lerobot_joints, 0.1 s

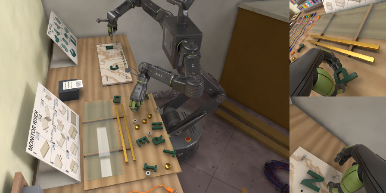R joints 121 59 -123 108 76 -105 132, 438 -401 109, -1 0 -100, 0 -100 0, 50, tips 15 14 124, 24 79 125, 6 79 125, -10 40 66, -22 39 59. L joints 93 77 -98 132 52 -98 108, 388 374 54, 0 0 -100, -58 -82 0, 36, tips 15 -21 124, 24 -71 125, 7 -71 125, -10 -41 57, -22 -40 52. Torso joints 333. Base. Camera 562 1364 984, -17 -74 -65, -98 21 1
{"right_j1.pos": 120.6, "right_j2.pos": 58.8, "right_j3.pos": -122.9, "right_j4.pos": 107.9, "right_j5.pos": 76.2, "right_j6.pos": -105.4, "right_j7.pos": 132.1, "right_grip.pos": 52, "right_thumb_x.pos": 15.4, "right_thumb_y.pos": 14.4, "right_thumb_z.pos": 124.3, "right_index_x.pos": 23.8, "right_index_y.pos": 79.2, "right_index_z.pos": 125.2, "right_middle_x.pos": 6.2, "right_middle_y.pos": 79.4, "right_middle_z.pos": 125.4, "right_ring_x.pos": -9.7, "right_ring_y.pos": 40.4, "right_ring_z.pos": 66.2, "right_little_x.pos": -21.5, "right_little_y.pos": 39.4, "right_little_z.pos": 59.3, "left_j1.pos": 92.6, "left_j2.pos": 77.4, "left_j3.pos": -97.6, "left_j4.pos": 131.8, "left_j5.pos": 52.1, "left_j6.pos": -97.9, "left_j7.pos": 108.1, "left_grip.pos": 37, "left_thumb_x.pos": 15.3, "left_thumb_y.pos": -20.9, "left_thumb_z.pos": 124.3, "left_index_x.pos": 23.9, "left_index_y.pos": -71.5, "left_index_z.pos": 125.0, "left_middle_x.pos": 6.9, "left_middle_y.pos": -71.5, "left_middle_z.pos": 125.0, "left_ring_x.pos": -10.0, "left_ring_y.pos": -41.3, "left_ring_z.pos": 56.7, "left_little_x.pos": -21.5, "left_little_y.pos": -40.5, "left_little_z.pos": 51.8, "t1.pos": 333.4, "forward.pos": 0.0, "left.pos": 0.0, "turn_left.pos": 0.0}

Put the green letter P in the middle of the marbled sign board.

{"right_j1.pos": 120.6, "right_j2.pos": 58.8, "right_j3.pos": -122.9, "right_j4.pos": 107.9, "right_j5.pos": 76.2, "right_j6.pos": -105.4, "right_j7.pos": 132.1, "right_grip.pos": 51, "right_thumb_x.pos": 15.4, "right_thumb_y.pos": 13.9, "right_thumb_z.pos": 124.3, "right_index_x.pos": 24.0, "right_index_y.pos": 79.6, "right_index_z.pos": 125.0, "right_middle_x.pos": 6.1, "right_middle_y.pos": 79.5, "right_middle_z.pos": 125.4, "right_ring_x.pos": -9.7, "right_ring_y.pos": 40.4, "right_ring_z.pos": 65.5, "right_little_x.pos": -21.4, "right_little_y.pos": 39.4, "right_little_z.pos": 59.3, "left_j1.pos": 95.2, "left_j2.pos": 76.6, "left_j3.pos": -94.6, "left_j4.pos": 132.8, "left_j5.pos": 55.8, "left_j6.pos": -100.2, "left_j7.pos": 105.0, "left_grip.pos": 21, "left_thumb_x.pos": 17.4, "left_thumb_y.pos": -49.0, "left_thumb_z.pos": 116.2, "left_index_x.pos": 22.4, "left_index_y.pos": -58.1, "left_index_z.pos": 121.9, "left_middle_x.pos": 6.1, "left_middle_y.pos": -56.7, "left_middle_z.pos": 119.9, "left_ring_x.pos": -10.0, "left_ring_y.pos": -42.6, "left_ring_z.pos": 55.6, "left_little_x.pos": -21.2, "left_little_y.pos": -40.9, "left_little_z.pos": 51.5, "t1.pos": 333.4, "forward.pos": 0.0, "left.pos": 0.0, "turn_left.pos": 0.0}
